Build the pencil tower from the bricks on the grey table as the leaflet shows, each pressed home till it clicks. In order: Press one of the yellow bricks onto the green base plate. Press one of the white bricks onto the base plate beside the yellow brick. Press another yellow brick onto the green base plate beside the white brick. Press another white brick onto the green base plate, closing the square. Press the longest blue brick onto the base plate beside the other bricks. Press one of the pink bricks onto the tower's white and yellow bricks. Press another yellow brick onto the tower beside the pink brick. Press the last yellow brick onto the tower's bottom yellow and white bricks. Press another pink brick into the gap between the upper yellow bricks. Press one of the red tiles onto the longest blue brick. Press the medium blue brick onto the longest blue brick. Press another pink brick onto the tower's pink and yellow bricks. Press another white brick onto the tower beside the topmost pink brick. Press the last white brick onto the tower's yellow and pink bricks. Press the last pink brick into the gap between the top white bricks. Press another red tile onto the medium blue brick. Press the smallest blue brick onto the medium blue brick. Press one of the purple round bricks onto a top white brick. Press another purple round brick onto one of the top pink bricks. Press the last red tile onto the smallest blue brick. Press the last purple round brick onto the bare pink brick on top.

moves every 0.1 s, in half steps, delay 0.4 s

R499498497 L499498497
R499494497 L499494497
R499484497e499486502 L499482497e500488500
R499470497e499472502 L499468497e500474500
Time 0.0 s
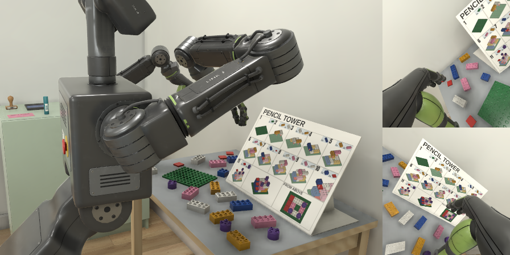C515 R522566520500600500593500538096t515488623i521606624m504606625r487607622l472604602e541515446 L498578611499600500408499461096t515512623i521394624m504394625r487393622l472396602e412571603

R499458497e499460502 L501456498e500460500
R499450497e499456502 L501448498e499452502
R499450497e499454502 L499448497e499452502
R499452497e498456503 L500452496e500456500
R499456497e498458503 L500454496e500460500
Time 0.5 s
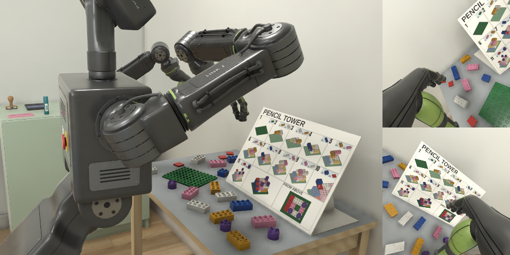C515 R522559520500600500593500538096t515488623i521606624m504606625r487607622l472604602e541509446 L498571611499600500408499461096t515512623i521394624m504394625r487393622l472396602e412565603

R499456497e498458503 L499456497e500460500
R498458496e499458502 L499456497e498462499
R498458496e499458502 L499456497e500462500
R499458497e501460503 L499458497e500462500
R499458497e501460503 L499458497e500462500
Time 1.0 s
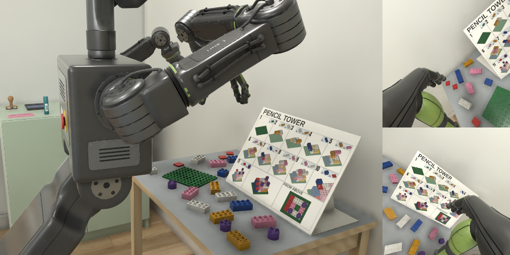C515 R522548520500600500593500538096t515488623i521606624m504606625r487607622l472604602e541498446 L498560611499600499408499461096t515512623i521394624m504394625r487393622l472396602e412552603

R499458497e501460503 L499456497e500462500
R498460496e500460504 L499458497e500464500
R498460496e500460504 L499460497e500464500
R498466496e500462504 L498466496e499470497
R499478497e502472504 L498476496e499482497
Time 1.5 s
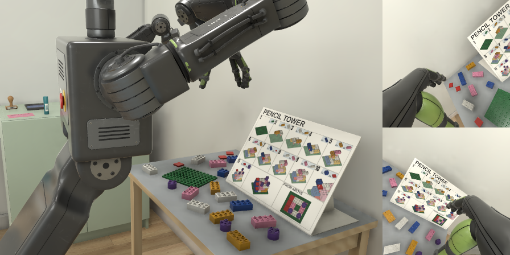C515 R522537520500600500593500538096t515488623i521606624m504606625r487607622l472604602e541486446 L498549611499600499408499461096t515512623i521394624m504394625r487393622l472396602e412541603

hold
hold
hold
hold
hold
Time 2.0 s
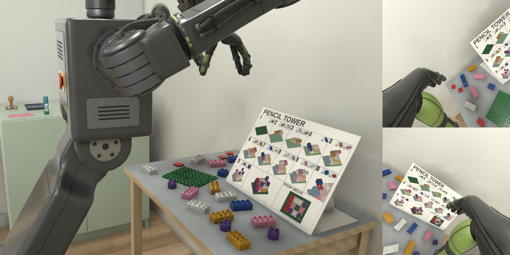C515 R522530520500600500593500538096t515488623i521606624m504606625r487607622l472604602e541478446 L498542611499600499408499461096t515512623i521394624m504394625r487393622l472396602e412535603

B501501498
B503505489
B507511473
B512518457
B517523444
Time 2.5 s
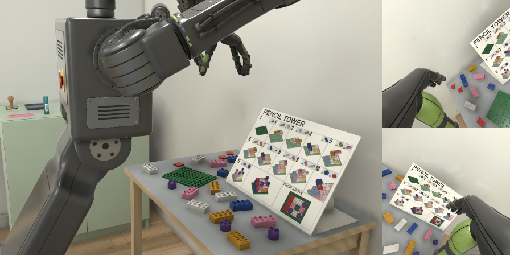C515 R522530520500600500593500537096t515488623i521606624m504606625r487607622l472604602e541479446 L498542611499600499408499462096t515512623i521394624m504394625r487393622l472396602e413535603

B520527436
B521528431
B521528432
B519525437
B516522446
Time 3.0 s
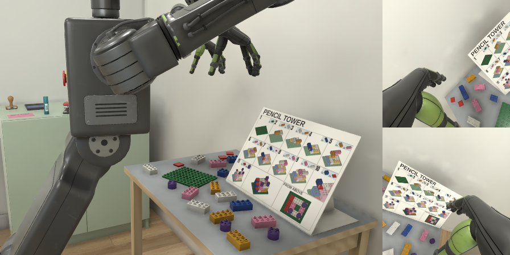C515 R533530518500600500598500519096t515488623i521606624m504606625r487607622l472604602e538479442 L527542612499600499402499480096t515512623i521394624m504394625r487393622l472396602e438535618

B512516459
B507510475
hold
hold
hold
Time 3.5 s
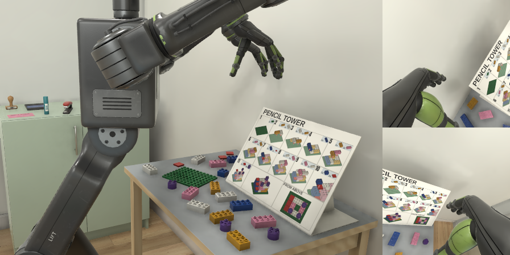C515 R545530513500600500600500499096t515488623i521606624m504606625r487607622l472604602e534479437 L557542607499600500400499500096t515512623i521394624m504394625r487393622l472396602e474535631

hold
hold
hold
hold
hold
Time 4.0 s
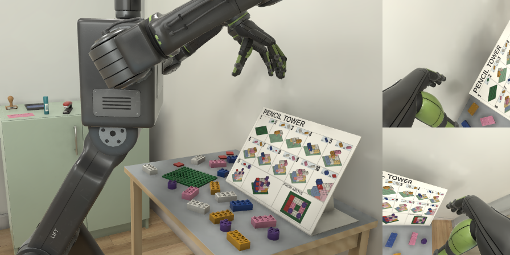C515 R544530512501600500600499499096t515488623i521606624m504606625r487607622l472604602e533479437 L557542606499600500400499501096t515512623i521394624m504394625r487393622l472396602e476535632

hold
hold
hold
Lr500504501
Li501500500m501500500r500524499l501512505
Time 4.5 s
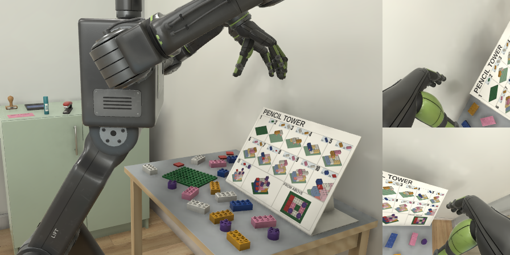C515 R544530513500600500600500499096t515488623i521606624m504606625r487607622l472604602e533479437 L558542606499600500400499501096t515512623i521394624m504394625r487393622l472396602e476535632

Li502500500m502500500r501557481l505543504
Li502500500r502559455l507562480
Lr502536452l505548456
Lr501510469l502520458
Ll500502477
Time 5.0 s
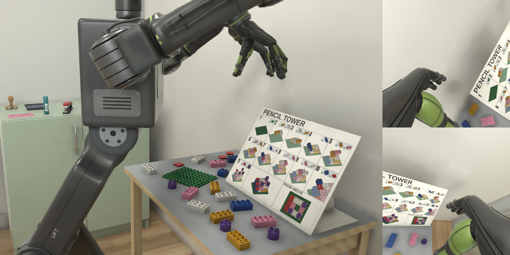C515 R544530513500600500600500499096t515488623i521606624m504606625r487607622l472604602e533479437 L558542606499600500400499500096t515512623i523395624m505394625r488439612l475427609e476535632

Ll501500495
L498502499500502500500t500492501i500508501m500508500r501499495l501499497
L502518501501508498500t500488501m500512500
L505540503503518499500t500492501i501507501m500511500
L510566506504530500500t500495500i501505500m500505500
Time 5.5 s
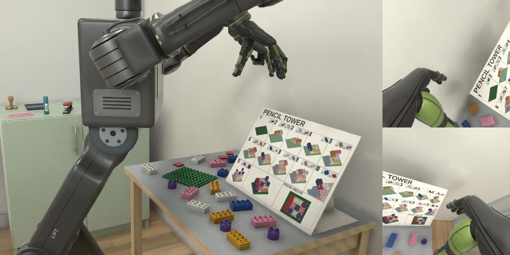C515 R544530513500600500600500499096t515488623i521606624m504606625r487607622l472604602e533479437 L558542606499600500400499501096t515512623i523394624m506394625r490461570l478462562e476535632

L515588511505540499500t500494501i500504500l500500499
L515606513505546499500t500499500i500500499
L517614514506548497500t500500499i500501500
L518616513507550495500t500501500
L518616513507552495500i500501500
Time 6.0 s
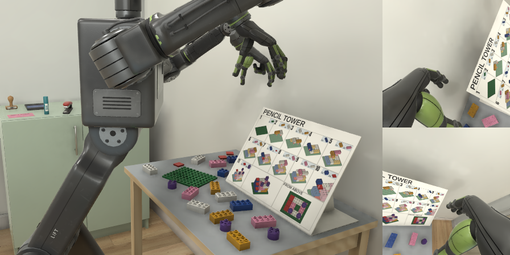C515 R544530513500600500600500499096t515488623i521606624m504606625r487607622l472604602e533479437 L560556608500600502402499522078t515500625i524406626m506406625r490460566l479461560e475546628

L517616514507552495500
L519614515506552494500
L519614515506552494500
L517612514504550493500
L515606513504548493500
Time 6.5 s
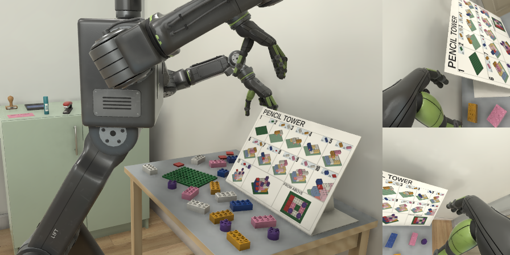C515 R544530513500600500600500499096t515488623i521606624m504606625r487607622l472604602e533479437 L566588613504600506423499563078t515499625i524407625m506406625r491460566l479461559e475558623

L514590512504542493500
L509564508503530495500
L504540505502518497500
L499516502504510498500
L497502501
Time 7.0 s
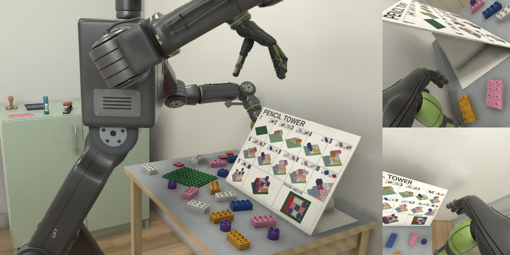C515 R545530513500600500600500499096t515488623i521606624m504606625r487607622l472604602e533479437 L571618617512599505457501590078t515499625i524407625m506406625r491460566l479461559e488565615

L498496499
L498496499500498500500
L499496497
hold
hold
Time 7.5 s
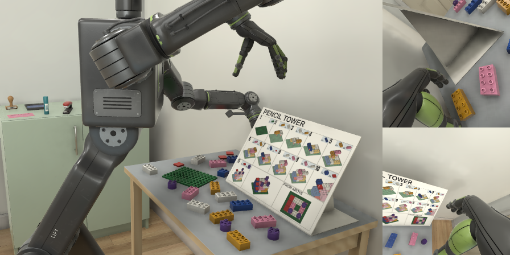C515 R544530513500600500600500499096t515488623i521606624m504606625r487607622l472604602e533478437 L571624618514599505466500594078t515499625i524407625m506406625r491460566l479461559e492565613

hold
L497494498
hold
hold
L497496498
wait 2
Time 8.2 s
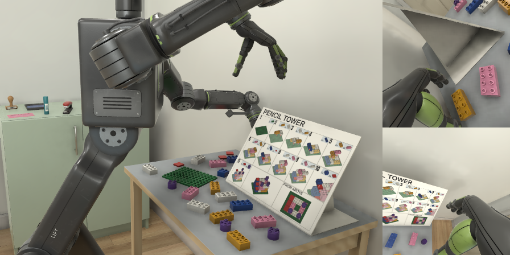C515 R544530513500600500600500499096t515488623i521606624m504606625r487607622l472604602e533479437 L571623617514599505465500594078t515499625i524407625m506406625r491460566l479461559e491565613

L496510500
L491528504
L492540502
L496542500
L498536499502500501500
L499526497
L498512496500500500500
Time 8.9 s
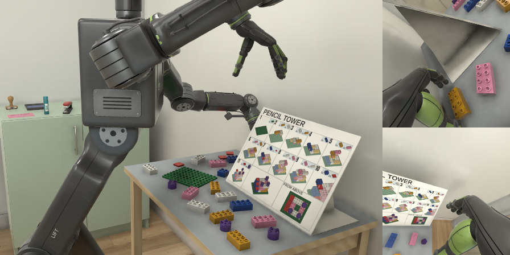C515 R544530513500600500600500499096t515488623i521606624m504606625r487607622l472604602e533479437 L570630618514599505465500594078t515499625i524407625m506406625r491460566l479461559e492567611

L497502498
hold
hold
L497494498
L497486498t500497500i500506501m500505500
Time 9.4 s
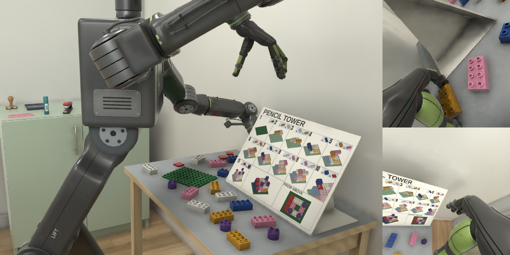C515 R544530513500600500600500499096t515488623i521606624m504606625r487607622l472604602e533479437 L570635618514599505465500594078t515499625i524407625m506406625r491460566l479461559e494568609

L498484499i500506500
Li500505500m500505500
Lt500497500i500504500m500505500
Li500505500m501505500
Lt500497500i500505500m501505500
Lt500497500i500505500m500505500
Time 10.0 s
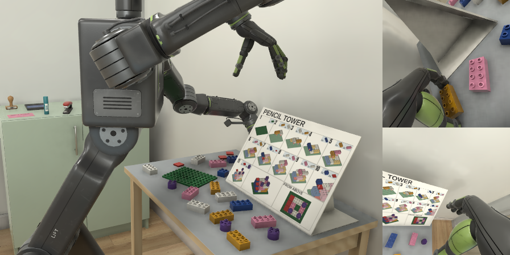C515 R544530513500600500600500499096t515488623i521606624m504606625r487607622l472604602e533479437 L570633618514599505465500594070t515497625i524412625m506410625r491460566l479461559e493568610

Li500505500m500505500
Lt500502500i500499500m500505500
Lt500488500i500505500m500505499r500500499
Lt501472497i499512498m499510497r500500497l500500497
Lt502461493i499517497m499515496
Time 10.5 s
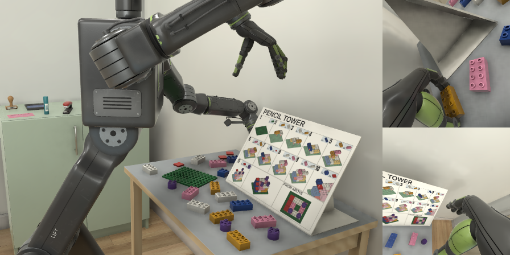C515 R544530513500600500600500499096t515488623i521606624m504606625r487607622l472604602e533479437 L570633618514599505465500594061t515494625i524419625m506418625r491460566l479461559e493568610

Lt503464493r499500497l501500497
Lt503463492i498520497m500518495r499500497l501499498
Ll501499498
Lr500500497l500500498
Ll500500498
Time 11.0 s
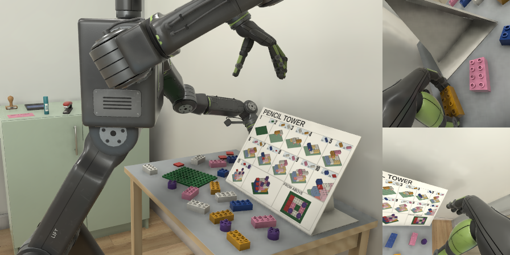C515 R544530513500600500600500499096t515488623i521606624m504606625r487607622l472604602e533479437 L570633618514599505465500594057t515492625i524419625m506419625r490460563l479461556e493568610

Lr500499497l500500498
hold
L497494498500498500500r500499498l500499498
L487480499500492500500
L473464499500486500500
R497498498 L453438498500476500500r500499499l500499499
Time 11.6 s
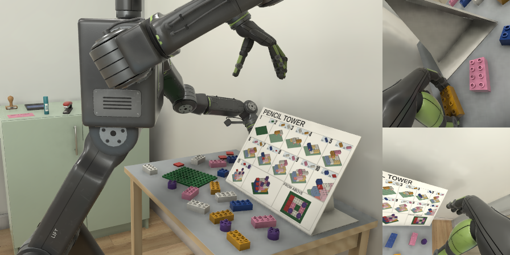C515 R544530513500600500600500499096t515488623i521606624m504606625r487607622l472604602e533479437 L570633618514599505465500594057t515492624i523419625m506419625r490459558l478460552e493568610

L434420495500468500500
L417418485500466500500e376498519
L405436473498466499500e373508497
L393474462498472499500e371512479
L388508450500480500500e374514463
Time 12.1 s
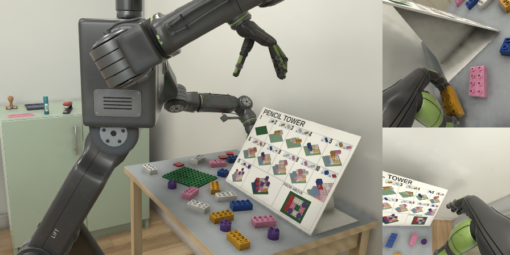C515 R545530513500600500600500499096t515488623i521606624m504606625r487607622l472604602e533479437 L563624619513599507452499588057t515492624i523419625m506419625r490458556l478458551e475566617

L385526444500486500500e378516444
L383528443500486500500
L384526445500486500500
L388526445499486502500
L407526454499488502500
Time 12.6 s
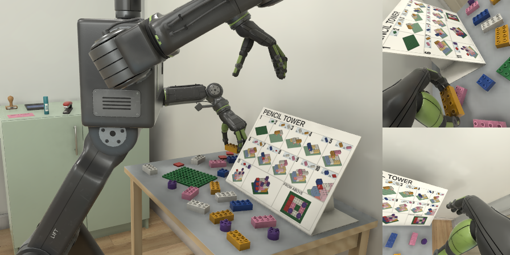C515 R544530513500600500600500499096t515488623i521606624m504606625r487607622l472604602e533479437 L533616608511599510431500573057t515492624i523420625m506419625r490458556l478458550e440569610

L429526464500492500500
L459530479502496501500
L484532491
L499520497499500502500
L501506498
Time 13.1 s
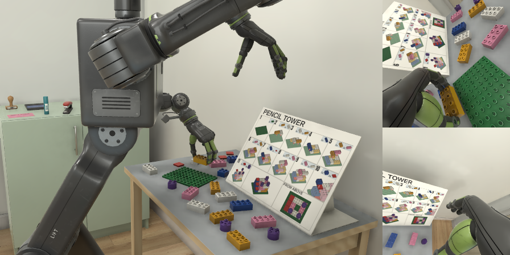C515 R544530513500600500600500499096t515488623i521606624m504606625r487607622l472604602e533479437 L507623595511599511423501564057t515492624i523420625m506419625r490458556l478458550e414567590

hold
hold
L503502495499500502500
L506506494497498501500
L505506496
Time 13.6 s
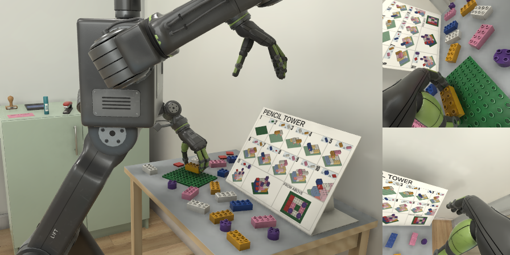C515 R544530513500600500600500499096t515488623i521606624m504606625r487607622l472604602e533479438 L505628594510599512423500564057t515492624i523420625m506419625r490458556l478458550e413567588

L502502497
L501500498
hold
hold
hold
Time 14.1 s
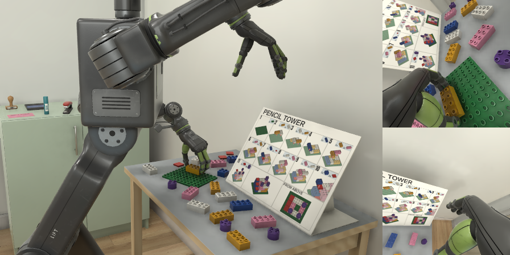C515 R544530513500600500600500499096t515488623i521606624m504606625r487607622l472604602e533479438 L505630594509599510422500563057t515492624i523420625m506419625r490458556l478458550e414568588

hold
hold
L501498498
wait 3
L498502499
L497508498499502502500
L497514498
L497518498
L494526499501500503500
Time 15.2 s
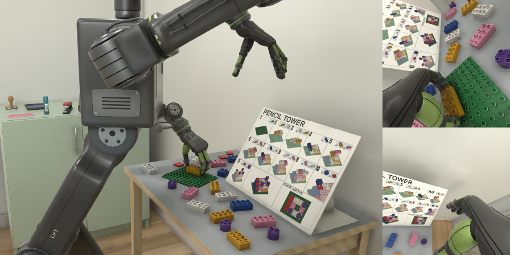C515 R544530513500600500600500499096t515488623i521606624m504606625r487607622l472604602e533479438 L506630594509599510422501563057t515492624i523420625m506419625r490458556l478458550e414568588

L494530499
L491526500
hold
L493526501500500504500
hold
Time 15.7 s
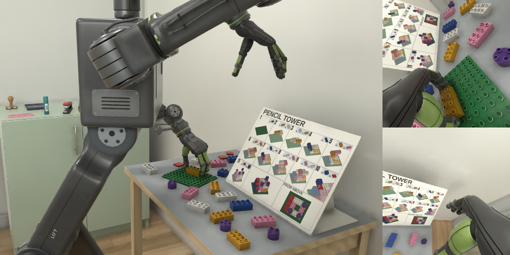C515 R544530512501600500600499499096t515488623i521606624m504606625r487607622l472604602e533479438 L506632593509599510423501563057t514493624i523421625m506420624r490458556l478458550e415569588

L493526501500500504500t504460492m500518496r500499500e505510491
L492530502494500506500t504458491i499520496m500519495
L492532502490500506500
L491532504489502507500
L492534502492502507500
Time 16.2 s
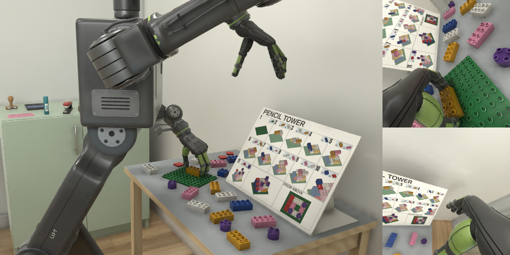C515 R544530512501600500600499499096t515488623i521606624m504606625r487607622l472604602e533479438 L506632593509599510422501563057t514493624i523421625m506420624r490458556l478458550e415569588

L492534502
hold
hold
L494518499502500501500t502478498i500510499m500510498
L498504496506500497500t499500500i500501500m500501500
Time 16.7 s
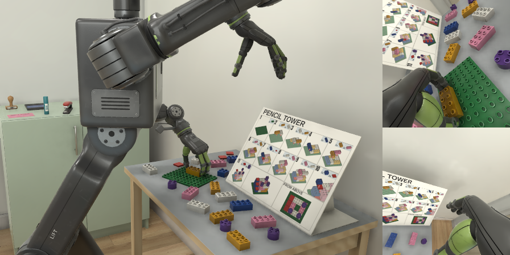C515 R544530512501600500600499499096t515488623i521606624m504606625r487607622l472604602e533479438 L506632593506600504422502563057t514492624i523420625m506420624r490457556l478458550e416569590

L499500497505502496500t500502500i500498500m500498500
L499500497t500504500i500496500m500496500
L499498497t500508499i500490500m500490500r500501502l500501501
L499492497500500500500t501507500i500486500m500489501r500500504l501502505
L499476497t501503501i500490500r500501503l500501504
L503456502t501499501i500497500r500502506l501502504
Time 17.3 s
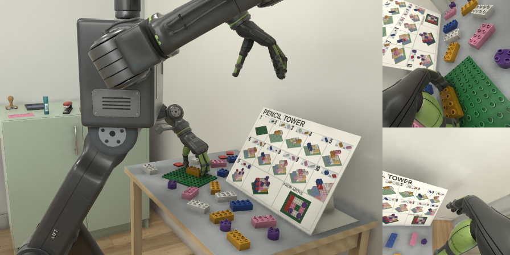C515 R544530513500600500600500499096t515488623i521606624m504606625r487607622l472604602e533479438 L506632593508599508423501563063t514496624i523418625m506417624r490457556l478458550e415569588

L525430517496500502500r500502505l501501504
L548410529493500508500r500501505l501501504
L563402538491500508500t500499500i501501500
L565408539491500508500
L552430530494500506500l500500501
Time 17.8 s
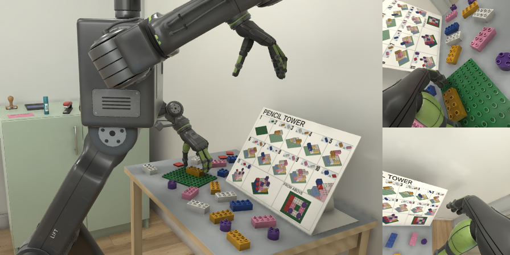C515 R544530513500600500600500499096t515488623i521606624m504606625r487607622l472604602e533479438 L508623595507600507422501563079t515501624i523406625m506407625r490460563l479461556e416567593

L533452519495500504500
L516474509
hold
hold
hold
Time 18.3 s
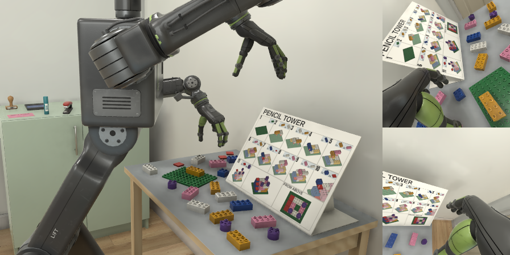C515 R545530513500600500600500499096t515488623i521606624m504606625r487607622l472604602e533479437 L522603603500600500423500563078t515500624i524407625m506407625r490460566l479461559e432563611

hold
hold
L498500496
hold
hold
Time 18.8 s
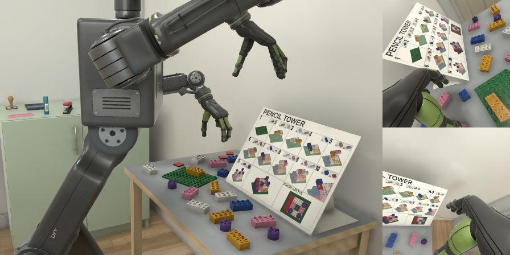C515 R544530513500600500600500499096t515488623i521606624m504606625r487607622l472604602e533479437 L523602604500600500422500563078t515500624i524407625m506407625r490460566l479461559e433563612

hold
B498502502
B491509508
B481519517
B471528526
B463534533
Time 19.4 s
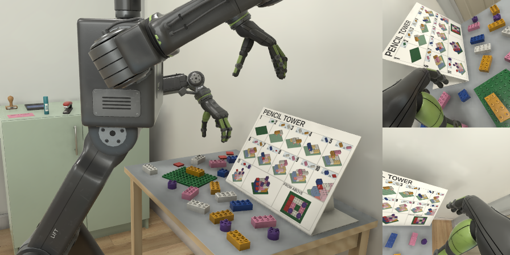C515 R544530513500600500600500499096t515488623i521606624m504606625r487607622l472604602e533479438 L522602604500600500422500563078t515500624i524407625m506407625r490460566l479461559e432563612

B457539538
B454542540
B455541540
B458538537
B464534533
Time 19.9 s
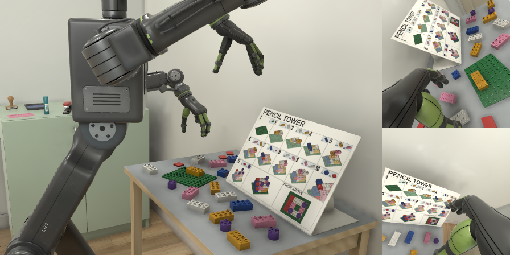C515 R522530541501600500599499511096t515488623i521606624m504606625r487607622l472604602e523478461 L490602628500600500416500554078t515500624i524407625m506406625r490460566l479461559e404563623

B471527526
B480518518
B490509509
hold
hold
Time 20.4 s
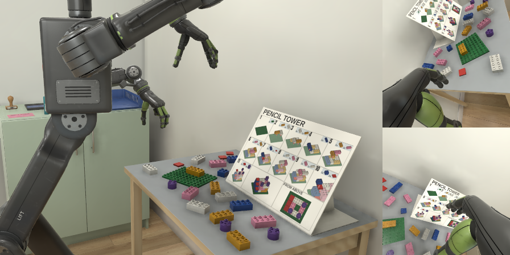C515 R496530567501600500597499522096t515488623i521606624m504606625r487607622l472604602e506479488 L454602650501600500410501543078t515500624i524407625m506407625r490460566l479461559e368563635

hold
hold
hold
hold
hold
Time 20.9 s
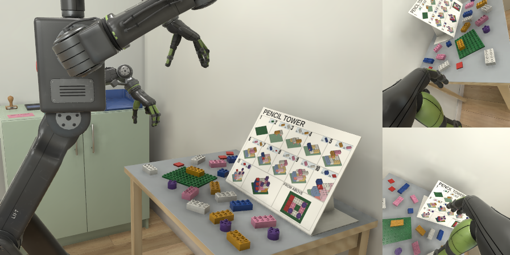C515 R497530567500600500597500523096t515488623i521606624m504606625r487607622l472604602e504479491 L453602650500600500409500542078t515500624i524407625m506406625r490460566l479461559e363563636

hold
hold
L513502494500510500500
L524508491500522500500
L544516484500540500500
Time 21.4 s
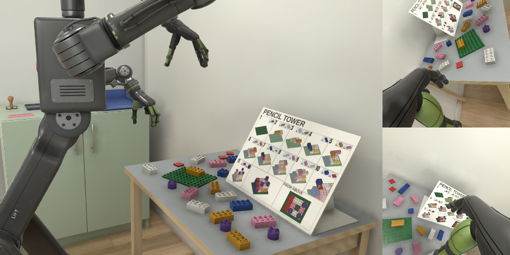C515 R495530568501600500597500523096t515488623i521606624m504606625r487607622l472604602e503479492 L452602651500600500409500542078t515500624i524407625m506406625r490460566l479461559e363563636

L563522478500554500500
L572524474501560498500
L573526473501562498500
L570526473501562498500e615510533
L568524474501560498500e619526513
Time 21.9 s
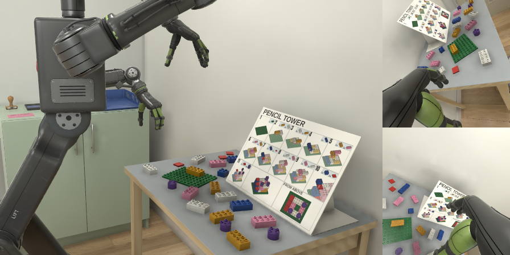C515 R495530568501600500597500523096t515488623i521606624m504606625r487607622l472604602e503479492 L461606647500600499424500565078t515500624i524407625m506406625r490460566l479461559e374561646

L571524472501562498500e627534496
L576526472501566498500
L581528470501570498500
L582528469503570499500
L579524471503568499500
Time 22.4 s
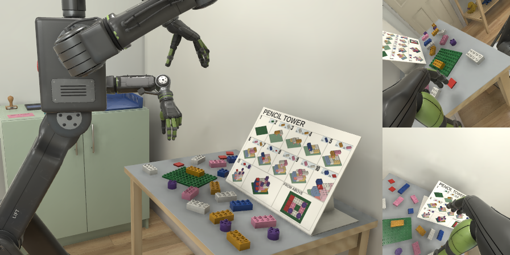C515 R496530568500600500597500523096t515488623i521606624m504606625r487607622l472604602e503479492 L480614641500600500472500596078t515500624i524407625m506406625r490460566l479461559e405564653

L573522473501564498500
L561518477501552498500
L542512483501538498500
L522506490501522498500
L507502495
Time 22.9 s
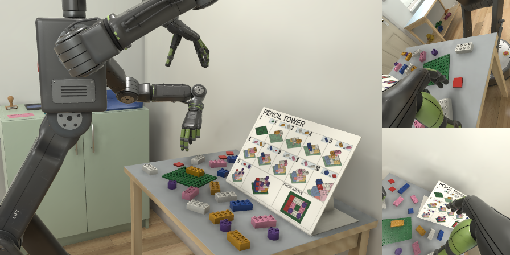C515 R496530568500600500597500523096t515488623i521606624m504606625r487607622l472604602e503479492 L502622634500600499535501594078t515500624i524407625m506406625r490460566l479461559e442566643

hold
hold
hold
hold
hold
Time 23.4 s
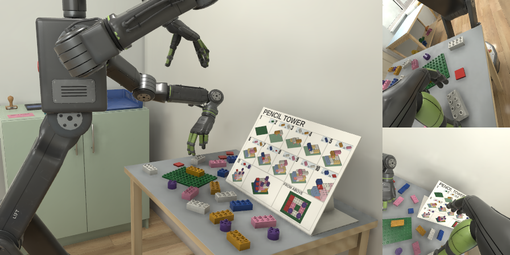C515 R496530568500600500597500523096t515488623i521606624m504606625r487607622l472604602e503478492 L508624632500600500552500586078t515500624i524407625m506406625r490460566l479461559e453563637

L497496498
hold
hold
L499496497
hold
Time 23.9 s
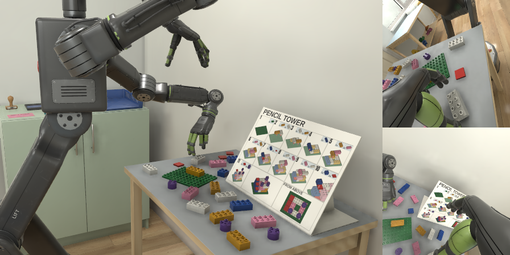C515 R496530568500600500597500523096t515488623i521606624m504606625r487607622l472604602e503478492 L508624632500600500551500586078t515500624i524407625m506406625r490460566l479461559e453563637

L499498497
L503512495
L507526492501502503500t500496500i500504500m500504500
L504532493t500491501i499506501l500500499
L500528496500500500500t500496500i500506500m500504500l500499500
L497522498t500496500i500505500m500505500l500500501
L497512498i500504500m500505500l500500501
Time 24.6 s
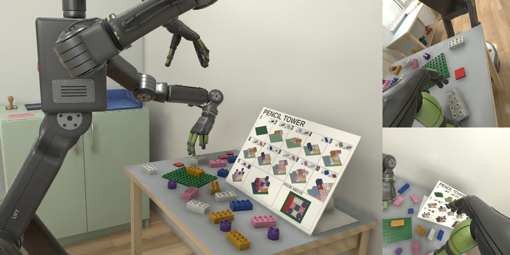C515 R496530568500600500597500523096t515488623i521606624m504606625r487607622l472604602e503478492 L508626631500600500551500586078t515500624i524407625m506407625r490460566l479461559e456562635

L498504499t500497500i500505500m500505500
Lt500497500i500505500m500505500
Lt500501500i500499500m500505500
Lt500495500i500503500m500502500
L498494496t501479498i499509499m500508498r500500498l501500498
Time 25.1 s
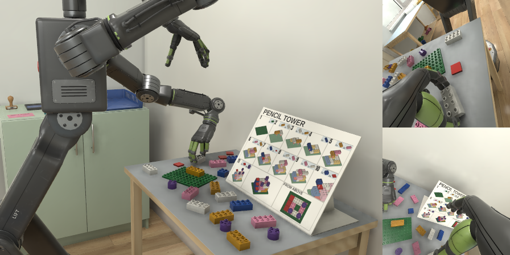C515 R496530568500600500597500523096t515488623i521606624m504606625r487607622l472604602e503478492 L509633631499600500552501586062t515492625i524416625m506415625r490460566l478461560e458563632

L497478498t502466494i499516498m500514497r500500497
L497460494t503463493i499518498m500516496l501500497
L499444465500502500500t503462491i498520497m500519495r500500497
L503442430500506500500r500500497l501500497
L506458397500508500500e500508491
